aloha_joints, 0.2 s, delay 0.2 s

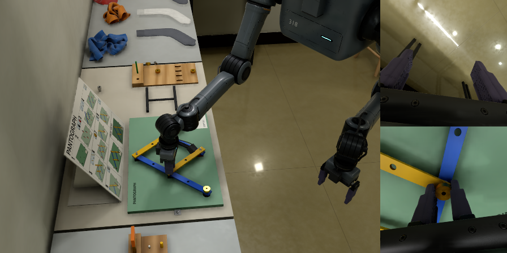R joints 24 -5 -8 62 18 -86 41, 558 -174 58, 0 0 -100, 77 64 1, 25. L joints -31 -3 9 130 14 -99 -23, 242 309 128, 0 0 -100, 0 100 0, 94. Torso joints 536. Base. Camera 1176 670 1220, -48 -56 -67, -76 65 0
[-0.548, -0.054, 0.157, 2.269, 0.237, -1.724, -0.396, 1.00, 0.414, -0.092, -0.139, 1.081, 0.322, -1.494, 0.715, 0.26, 0.536, 0.000, 0.000, 0.000]

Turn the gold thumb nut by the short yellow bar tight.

[-0.547, -0.054, 0.157, 2.269, 0.237, -1.725, -0.397, 1.00, 0.474, -0.165, -0.109, 0.981, 0.744, -1.433, 1.187, 0.01, 0.536, 0.000, 0.000, 0.000]
